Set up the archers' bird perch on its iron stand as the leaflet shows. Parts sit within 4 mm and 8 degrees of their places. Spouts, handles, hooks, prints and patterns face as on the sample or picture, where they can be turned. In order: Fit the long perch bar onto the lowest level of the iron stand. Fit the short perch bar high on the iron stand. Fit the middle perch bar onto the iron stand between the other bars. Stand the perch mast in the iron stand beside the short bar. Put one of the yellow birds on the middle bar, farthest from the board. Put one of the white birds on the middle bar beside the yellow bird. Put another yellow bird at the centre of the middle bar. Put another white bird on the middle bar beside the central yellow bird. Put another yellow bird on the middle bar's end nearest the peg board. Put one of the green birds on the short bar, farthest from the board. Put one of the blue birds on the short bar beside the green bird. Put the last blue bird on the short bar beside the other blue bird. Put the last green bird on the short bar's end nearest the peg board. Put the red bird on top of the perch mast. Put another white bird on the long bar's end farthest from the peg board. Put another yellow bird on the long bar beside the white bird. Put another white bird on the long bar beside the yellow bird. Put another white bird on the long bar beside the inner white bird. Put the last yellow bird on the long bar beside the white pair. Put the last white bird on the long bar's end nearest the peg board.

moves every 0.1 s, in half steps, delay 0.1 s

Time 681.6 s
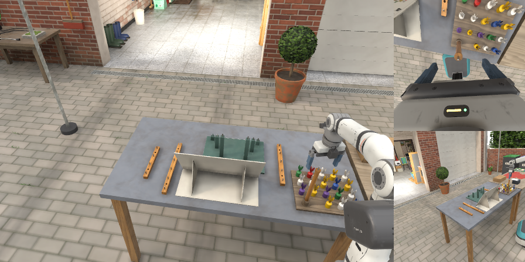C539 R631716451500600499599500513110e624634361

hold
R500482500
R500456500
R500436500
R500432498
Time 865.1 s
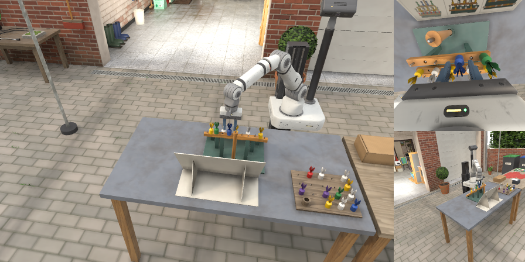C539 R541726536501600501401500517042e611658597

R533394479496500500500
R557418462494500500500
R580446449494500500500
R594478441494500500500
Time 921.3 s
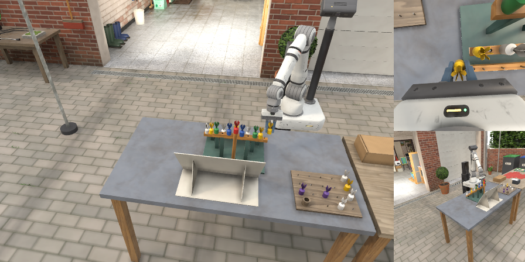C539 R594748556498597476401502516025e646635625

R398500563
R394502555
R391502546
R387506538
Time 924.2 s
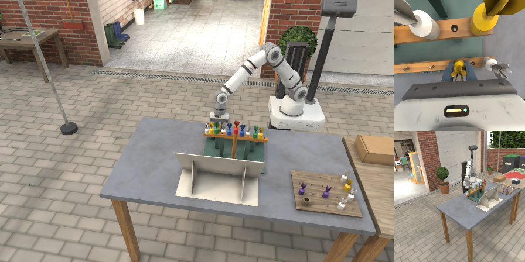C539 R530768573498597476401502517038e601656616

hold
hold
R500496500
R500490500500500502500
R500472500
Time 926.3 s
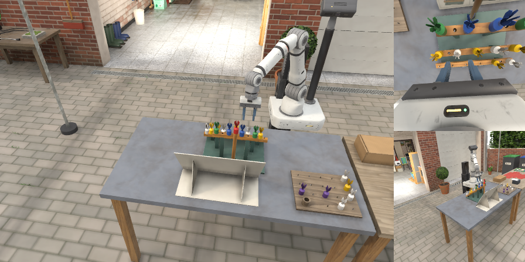C539 R576729549498599484401501517042e639637620

R604514449504498498500
R602516449504498500500
R602516449504500500500
R602516449504500498500
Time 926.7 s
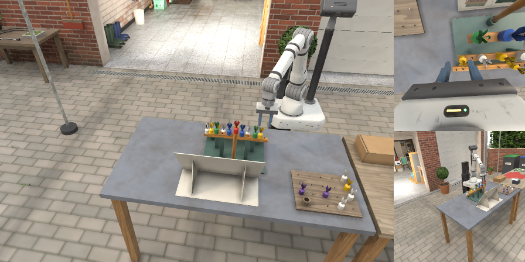C539 R597732538498599487401500516042e645636617

R604516449504500498500
R604516449
R604516449504500498500
R602514449
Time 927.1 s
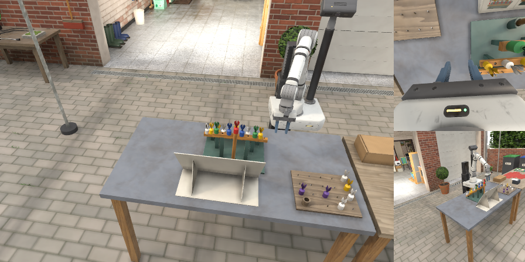C539 R618735528498599490401500516042e650637612

R600516447504500498500
R602516449
R602516449504498498500
R602514449504498498500
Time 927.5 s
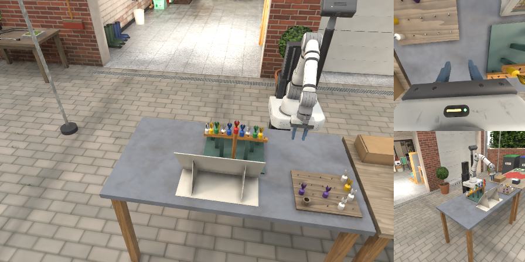C539 R638739517499600493401500516042e654639604

R602514449504500498500
R604516449504500498500
R604516449
R602516447504500500500
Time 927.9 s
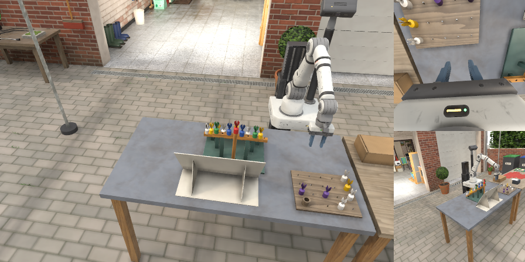C539 R658742506499600496401500516042e661644594

R602516449504500500500
R602520449504500498500
R600524451
R593538453504500498500
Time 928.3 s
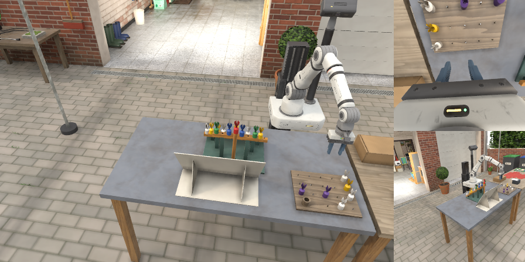C539 R676745497500600499401500516042e669651583

R583554457
R557564470
R532560485
R508542498500500498500
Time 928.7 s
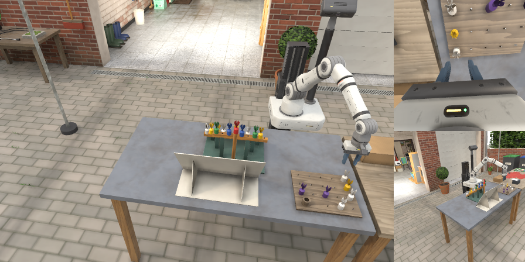C539 R691757490500600500401500516042e675660573

R502526500
hold
hold
hold
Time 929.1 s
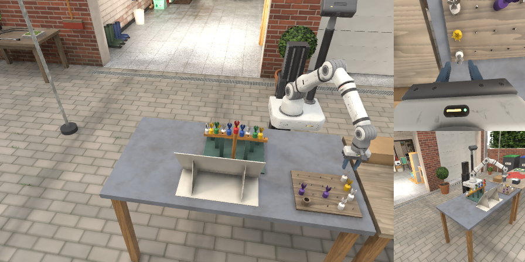C539 R691761490501600501401501516042e675661572

R498500500
hold
hold
R498500500
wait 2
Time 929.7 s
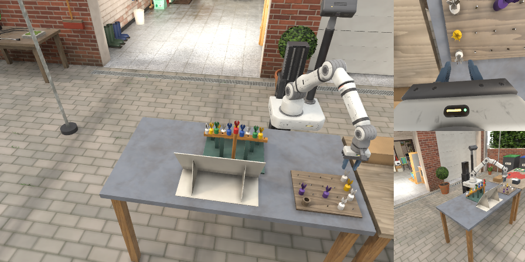C539 R691761489501600501401501516042e675661572

hold
R500530502
R500560502500498502500
R500586502
R502586500500500500500
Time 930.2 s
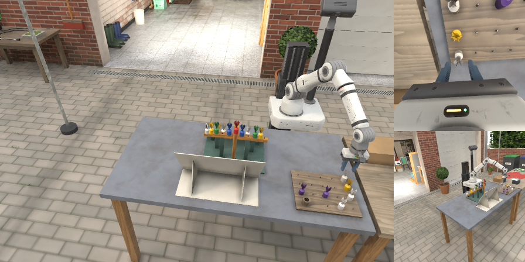C539 R691771490500600501401500515042e676665569

R500572500
R500550500
R500526500
hold
